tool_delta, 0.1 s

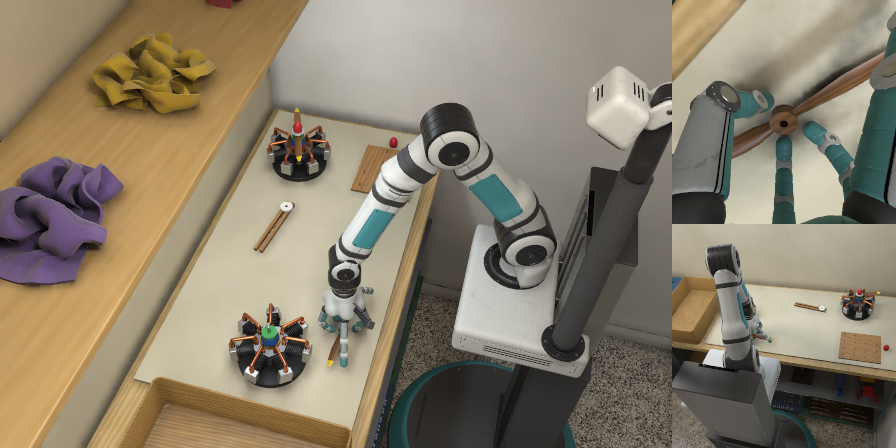R 17 1457 981, 0 100 0, -95 0 31, 41, tips 0 -29 146, 113 -37 129, 17 23 147, -17 23 146, -112 -36 129. Base. Camera 1487, 0 74 67, 100 0 0

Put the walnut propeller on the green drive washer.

R499499502500500500501t500500500i500500500m500500500r500500500l499500500 B500500500
